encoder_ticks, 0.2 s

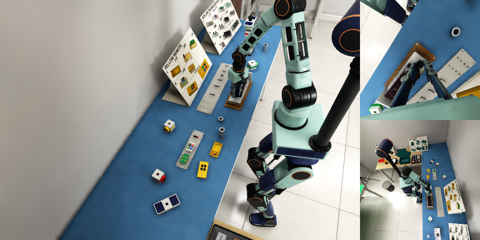R joints 68 30 24 129 -28 26 -151, 287 -268 889, 0 -1 -100, 77 64 0, 23. Torso joints 397. Base. Camera 307 880 2036, 18 -61 -77, -98 -19 -8
2818,2386,2326,3512,1728,2346,335,23,397,0,0,2048

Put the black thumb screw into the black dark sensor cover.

2814,2391,2322,3509,1727,2347,339,13,396,0,0,2048
